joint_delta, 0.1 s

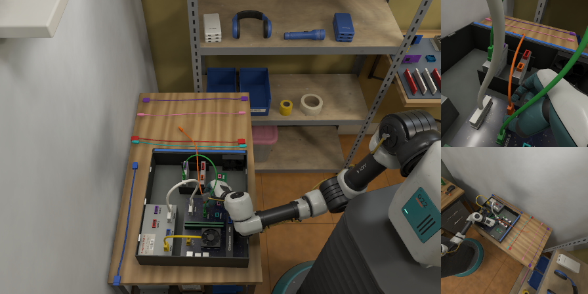R joints 6 6 79 -40 -73 122, 457 -405 46, 47 -15 -87, -25 -97 3, 15, tips 15 26 124, 15 68 126, 6 43 74, -10 40 66, -22 39 60. Torso joints 445. Base. Camera 579 214 1215, -16 -57 -81, -96 28 0

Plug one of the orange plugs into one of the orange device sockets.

R504500495499501500499t500500500i500499500m500500500r500500500l500500500 B500500500
